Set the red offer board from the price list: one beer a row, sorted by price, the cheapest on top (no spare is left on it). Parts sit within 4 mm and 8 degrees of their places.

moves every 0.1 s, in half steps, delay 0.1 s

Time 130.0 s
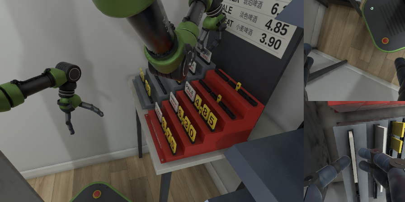C538 R565577441493600498404492474011t500485645i512514646m488514646e518554366 L432644395544589487418535454126t500575645i512426647m488426647e379571337

Ri500501500m500501500
Rt500502501i500497501m500497500
Rm500495500
hold
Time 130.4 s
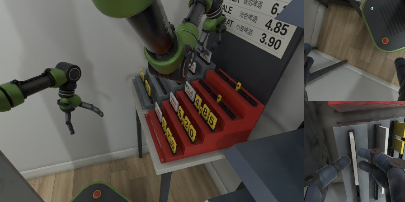C538 R565578442493600498404492474009t500486645i512513647m488512647e518554366 L432644395544589487418535454126t500575645i512426647m488426647e379571337

Rt500505500i500495500m500495500
Rt500505500i500494500m500494500
Rt500501500i500494500m500499500
Rt500505498i500496498m500495498
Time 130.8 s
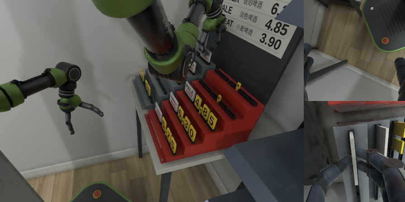C538 R565578442493600498404492474002t500489646i512509648m488508648e518554366 L432644395544589487418535454126t500575645i512426647m488426647e379571337

Rt500511494i500493495m500491495
R500496497t500516491i500490494m500488494
R500478497t500515492
R498456493i500489495
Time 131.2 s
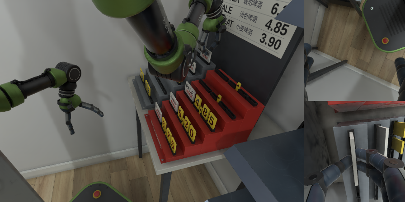C538 R565577441493600498404492474000t500491645i512508646m488507647e518554366 L432644395544589487418535454126t500575645i512426647m488426647e379571337

R494446468501500501500t500514494m500488495
R488454435
R484482399500500503500
R480508379
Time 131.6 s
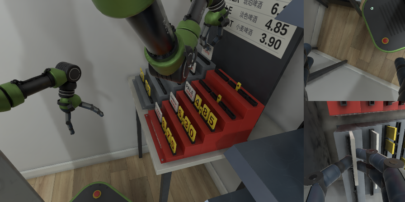C538 R564570436492600499404492474000t500491645i512508646m488507647e518554365 L432644395544589487418535454126t500575645i512426647m488426647e379571337

R478528367497500503500
R478538367
R479542381497500503500
R482548400497500503500
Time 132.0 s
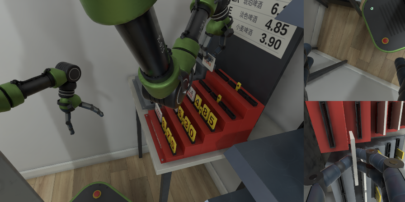C538 R561575412491600498404491474000t500491645i512508646m488507647e513567347 L432644395544589487418535454126t500575645i512426647m488426647e379571337

R487548434
R493546464
R496532486
hold
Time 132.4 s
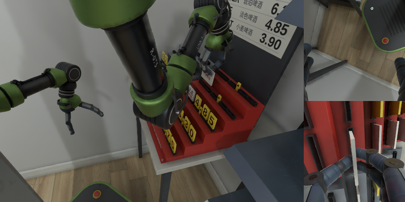C538 R559582404490599497404490474000t500491645i512508646m488507647e509571340 L432644395544589487418535454126t500575645i512426647m488426647e379571337

hold
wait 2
R497502497
R499506499
R499510499503498500500
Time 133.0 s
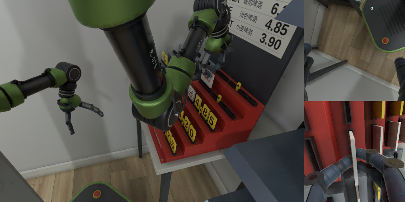C538 R559584403490599497404490474000t500491645i512508646m488507647e509572338 L432644395544589487418535454126t500575645i512426647m488426647e379571337

R499512499
R497514497504498498500
R497514497
R499514499m500487494
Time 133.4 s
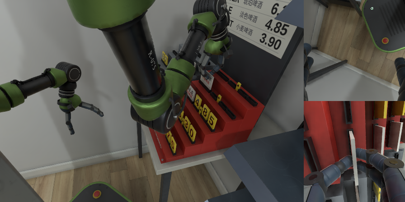C538 R559586404490600498404490473000t500491645i512508646m488507647e507573336 L432644395544589487418535454126t500575645i512426647m488426647e379571337

R499512499
R499510499
hold
hold
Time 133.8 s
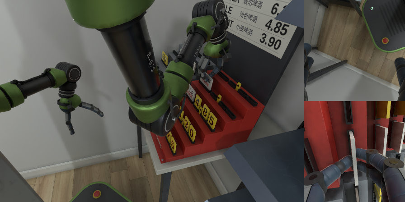C538 R559588404491600499404491473000t500491645i512508646m488507647e507573336 L432644395544589487418535454126t500575645i512426647m488426647e379571337

hold
Rt500512495i500491496m500489495
Rt500505498i500496498m500495498
Rt500499500i500501500m500501500
Rt500498500i500502500m500502500
Rt500497500i500503500m500503500
Rt500496500i500504500m500504500
Ri500503500
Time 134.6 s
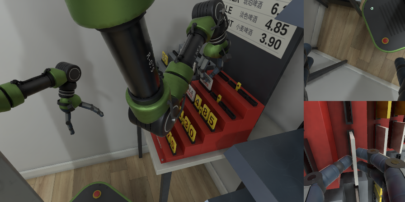C538 R559589404491600499404491473004t500488645i512510646m488510647e507573335 L432644395544589487418535454126t500575645i512426647m488426647e379571337

Rt500498500m500503500
Rt500498500i500503500m500503500
R499482499t500498500i500503500m500503500
R497462500t500498500
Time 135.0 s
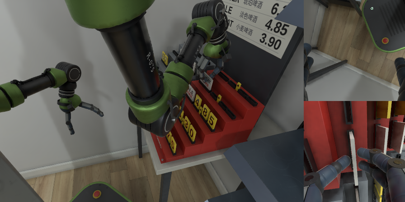C538 R559589404491600499404491473011t500485645i512513646m488513647e507573335 L432644395544589487418535454126t500575645i512426647m488426647e379571337

R488438513
R473428532
R453442560503500500500
R439472582504500501500
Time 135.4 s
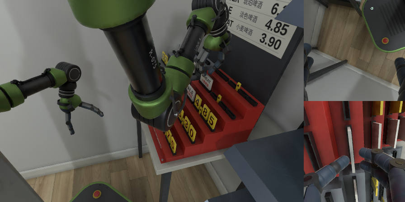C538 R557581406491600499404491473015t500483645i512516647m488515647e509572340 L432644395544589487418535454126t500575645i512426647m488426647e379571337

R427504596504500501500
R424524601504500501500
R423534600506500503500
R424536601507500501500
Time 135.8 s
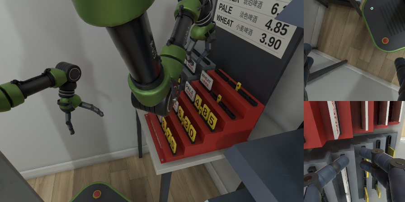C538 R546579421490600501404491472015t500483645i512516647m488516647e507568348 L432644395544589487418535454126t500575645i512426647m488426647e379571337

R423536600507500501500
R424536601507500501500
R423538600507500501500
R426538600
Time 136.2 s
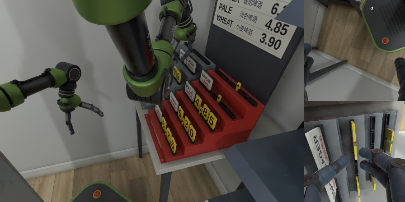C538 R532586440490599504404491472015t500483645i512516647m488516647e501564357 L432644395544589487418535454126t500575645i512426647m488426647e379571337

R423536600507500501500
R426536600507500501500
R424536599507500501500
R427536598507502501500
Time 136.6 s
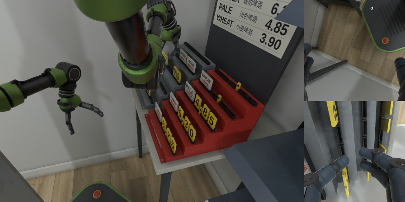C538 R521592455489599507404492472015t500483645i512516647m488516647e498560364 L432644395544589487418535454126t500575645i512426647m488426647e379571337

R432532590
R440528578507500501500
R456528557
R472530537504500501500
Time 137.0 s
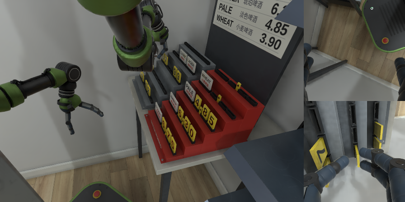C538 R509598471489599509404492473015t500483645i512516647m488516647e494551375 L432644395544589487418535454126t500575645i512426647m488426647e379571337

R487522518
R495512506
hold
hold
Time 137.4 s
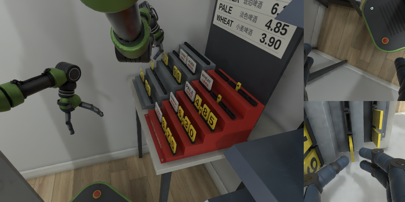C538 R505602476488599511404492472015t500483645i512516647m488516647e492548379 L432644395544589487418535454126t500575645i512426647m488426647e379571337

hold
hold
hold
R501498496
hold
hold
R501498496
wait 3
R501516499
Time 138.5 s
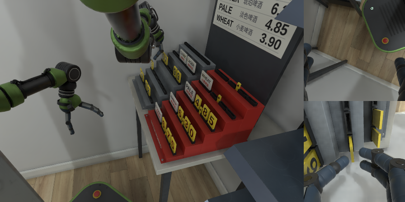C538 R505602476488599511404492472015t500483645i512516647m488516647e492548378 L432644395544589487418535454126t500575645i512426647m488426647e379571337

R503532497m500499500
R503542497t500504499i500497499m500496499
R503536497t500502500i500498500m500499500
R503524497t500505499i500496499m500496499
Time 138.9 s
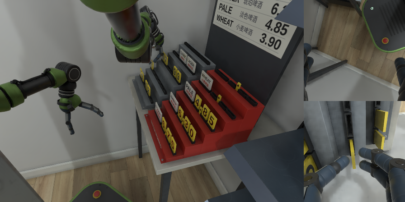C538 R505607476488599511404492472012t500485645i512515646m488514647e492548378 L432644395544589487418535454126t500575645i512426647m488426647e379571337

Rt500499501i500500501m500501500
hold
Rt500502501i500497501m500496501
Rt500505500i500495500m500495500
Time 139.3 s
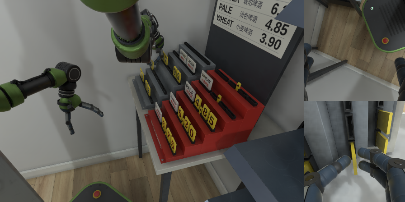C538 R506609476488599511404492472011t500485646i512514647m488514647e492548378 L432644395544589487418535454126t500575645i512426647m488426647e379571337

Ri500494500
Rt500506500i500494500m500494500
R500494497t500501500i500497500m500497500
R500476497t500506497i500495497m500495497
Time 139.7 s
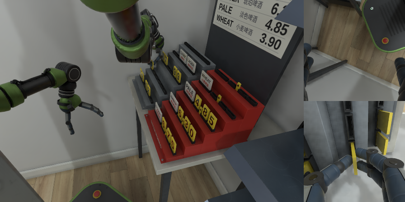C538 R506609476488599511404492472002t500490646i512509648m488509648e492548378 L432644395544589487418535454126t500575645i512426647m488426647e379571337

R503454494t500511494i500491495m500491495
R513428477t500515492i500489494m500489494
R529416453
R549422423i500489495
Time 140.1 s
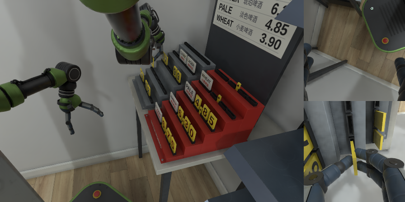C538 R507600473488599511404492472000t500491645i512508646m488508646e493551376 L432644395545589487418535454126t500575645i512426647m488426647e379571337

R562434402
R569446388
R572450382499500501500
R574452383
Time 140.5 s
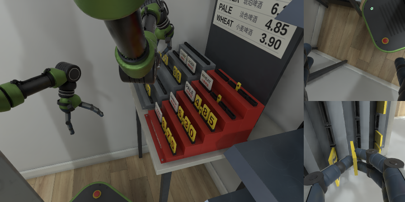C538 R517590459488599512404492472000t500491645i512508646m488508646e496558367 L432644395545589487418535454126t500575645i512426647m488426647e379571337

R574452383
R572452385
R572450382
R571450383
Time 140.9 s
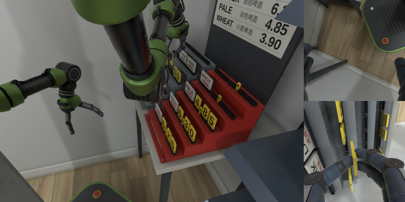C538 R529582440488599512404492472000t500491645i512508646m488508646e501566355 L432644395545589487418535454126t500575645i512426647m488426647e379571337

R571450383499500501500
R572452385
R574452383
R574452383497500500500
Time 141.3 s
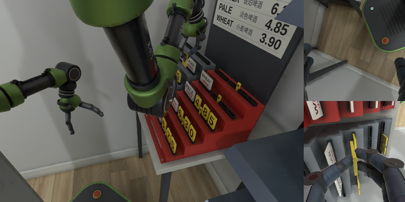C538 R541574421487598512404491472000t500491645i512508646m488508646e505569347 L432644395544589487418535454126t500575645i512426647m488426647e379571337

R572452385
R572458385
R572470385499500501500
R568500389
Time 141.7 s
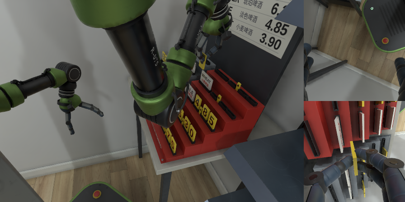C538 R554567402487599511404491473000t500491645i512508646m488508646e510571341 L432644395544589487418535454126t500575645i512426647m488426647e379571337

R560534401
R542568427
R525586458
R508580483
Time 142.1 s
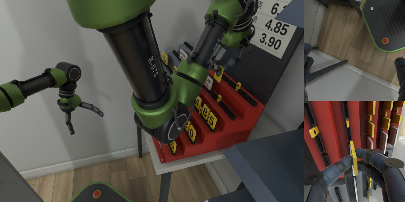C538 R563573387486598511404490472000t500491645i512508646m488508646e511574331 L432644395544589487418535454126t500575645i512426647m488426647e379571337

R501564496
R499538499
hold
hold
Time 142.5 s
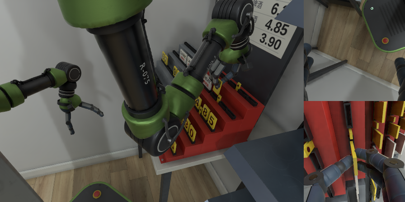C538 R564583386486598511404490472000t500491645i512508646m488508646e506576325 L432644395544589487418535454126t500575645i512426647m488426647e379571337

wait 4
R496500499
hold
hold
R497498500
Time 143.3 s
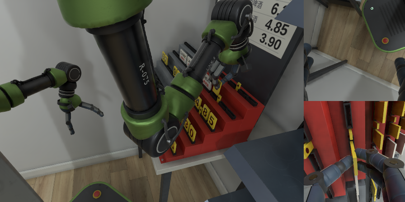C538 R564584386486598511404490473000t500491645i512508646m488508646e505576324 L432644395544589487418535454126t500575645i512426647m488426647e379571337

hold
hold
hold
R500500497
R501506496497498500500
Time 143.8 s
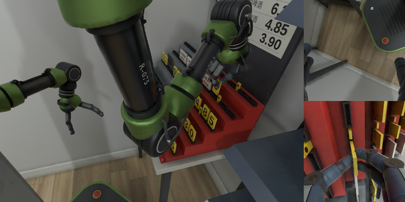C538 R564584386486598511404490473000t500491645i512508646m488508646e505576324 L432644395544589487418535454126t500575645i512426647m488426647e379571337

R501510496
R500512497
R499514499
R497514497
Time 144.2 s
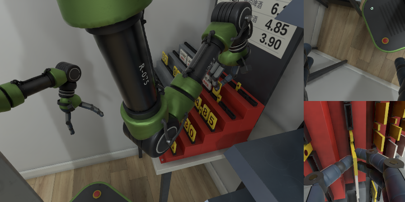C538 R564585386486599510405489472000t500491645i512508646m488508646e505576324 L432644395544589487418535454126t500575645i512426647m488426647e379571337

R497514497
R497512497
R499510499
hold
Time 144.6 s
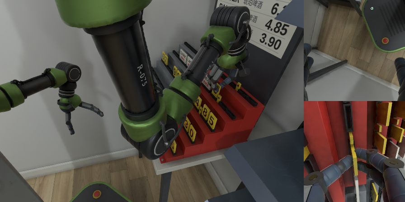C538 R564588386486599510405489472000t500491645i512508646m488508646e504577323 L432644395544589487418535454126t500575645i512426647m488426647e379571337

hold
hold
Rt500512495
Rt500506498i500495498m500495498
Rt500499500i500501500m500501500
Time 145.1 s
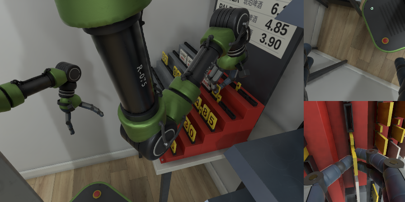C538 R564589386486599510405489472000t500491645i512508646m488508646e504577323 L432644395544589487418535454126t500575645i512426647m488426647e379571337

Rt500499500i500502500m500502500
Rt500497500i500503500m500503500
Rt500497500i500503500m500503500
hold
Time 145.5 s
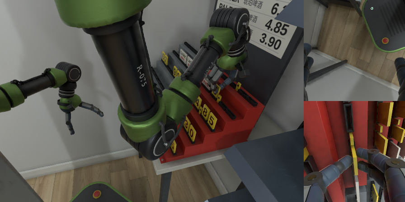C538 R564588386486599510405489472005t500489645i512511647m488511646e504577323 L432644395544589487418535454126t500575645i512426647m488426647e379571337

Rt500498500i500502500m500502500
Ri500501500m500501500
R499486499t500497500i500503500m500503500
R499466499t500497500i500503500m500503500
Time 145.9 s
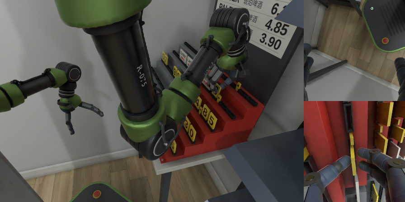C538 R564588386486599510405489472009t500486645i512513647m488513647e504577323 L432644395544589487418535454126t500575645i512426647m488426647e379571337

R488444516499500499500
R472434540496500499500
R451448569494500497500t500499500
R435478592493500496500
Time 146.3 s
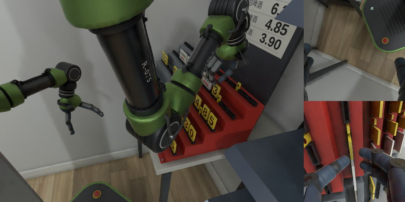C538 R562580389487599508405490472015t500484645i512516647m488515647e506576327 L432644395544589488418535454126t500575645i512426647m488426647e379571337

R426506606493500496500
R421520612491500495500
R422526610491500495500
R422528610491500495500
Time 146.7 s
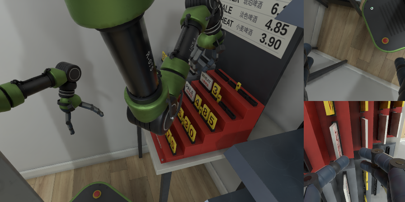C538 R550581407489599503404491473015t500483645i512516647m488516647e506573336 L432644395544589487418535454126t500575645i512426647m488426647e379571337

R429532603493500496500
R437534591494500497500
R454536566496500499500
R469538540
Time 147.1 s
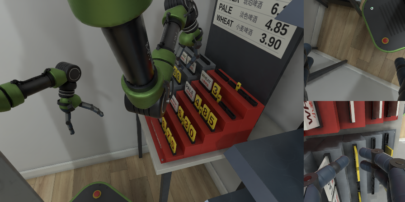C538 R537587425492600498404492473015t500483645i512516647m488516647e502569348 L432644395544589487418535454126t500575645i512426647m488426647e379571337

R484532518
R493520505
hold
hold
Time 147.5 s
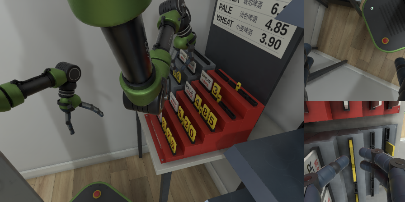C538 R535591427492600497404491473015t500483645i512516647m488516647e501569348 L432644395544589487418535454126t500575645i512426647m488426647e379571337

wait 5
R503498497
hold
hold
hold
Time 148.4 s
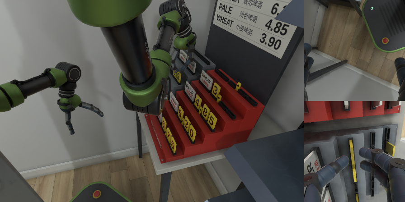C538 R535591427492600498404491473015t500483645i512516647m488516647e501569348 L432644395544589487418535454126t500575645i512426647m488426647e379571337

R499502499
R499518499
R499534499i500499500
R500542497t500504499i500496499m500497499
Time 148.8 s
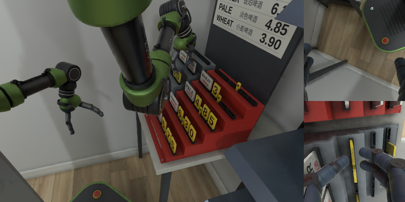C538 R535594428492600498404491473015t500483645i512516647m488516647e501570347 L432644395544589487418535454126t500575645i512426647m488426647e379571337

R501538499t500502500i500498500m500498500
R501524499t500505499i500496499m500496499
Rt500499500i500501500m500501500
Rt500499500i500501500m500501500
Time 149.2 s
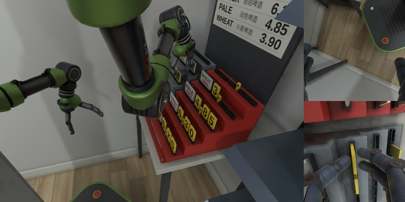C538 R536599428492600498404491473009t500486645i512513646m488513646e501570346 L432644395544589487418535454126t500575645i512426647m488426647e379571337

R500498497t500502501i500497501m500497501
hold
Ri500495500m500496500
Rt500505500i500494500m500494500
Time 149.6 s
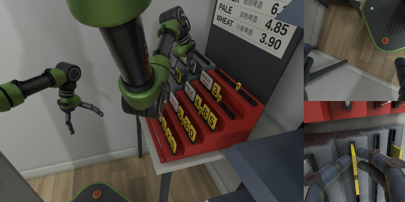C538 R536599428492600498404492473006t500488645i512511647m488511647e501571346 L432644395544589487418535454126t500575645i512426647m488426647e379571337

Rt500505500i500494500m500495500
Rt500501500i500498500m500495500
Rt500504498i500496498m500497498
Rt500510495i500492496m500493496
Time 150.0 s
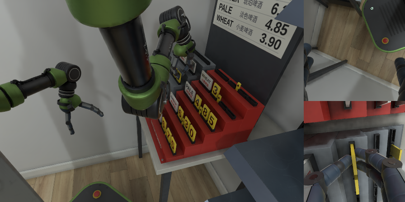C538 R536599427492600498404492473002t500489646i512508647m488508647e501571346 L432644395544589487418535454126t500575645i512426647m488426647e379571337

Rt500515492i500489494m500490494
Rt500515492i500489494
R500496497t500515493i500488494m500489495
R500476497t500514494
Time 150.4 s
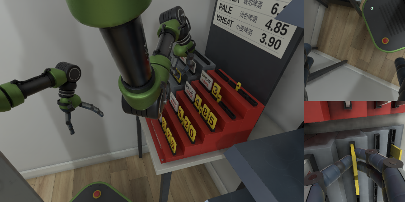C538 R536599427492600498404491473000t500491645i512507646m488508646e501571346 L432644395544589487418535454126t500575645i512426647m488426647e379571337

R503454494
R513430477
R527420452
R543426420
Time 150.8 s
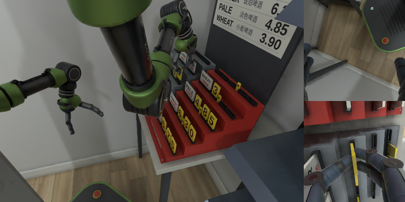C538 R537591426492600498404492473000t500491645i512507646m488508646e501570347 L432644395544589487418535454126t500575645i512426647m488426647e379571337

R556440397
R564452382499500501500
R566458379
R566458379
